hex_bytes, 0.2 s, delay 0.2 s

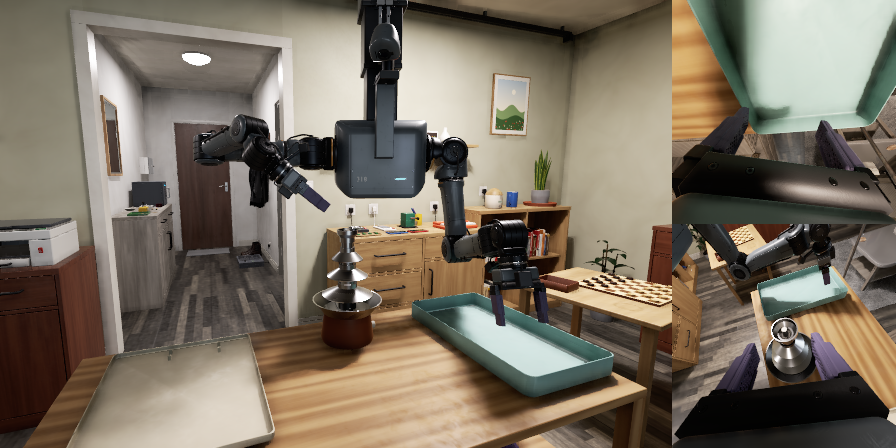R -40 82 942, 75 64 14, 19 -1 -98, 73. L 448 350 803, 6 95 -30, 100 -5 4, 94. Base. Camera 473, 0 14 99, 100 0 0

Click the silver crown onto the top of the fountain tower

8007FB7BE800800800390800800800800800800000800800800
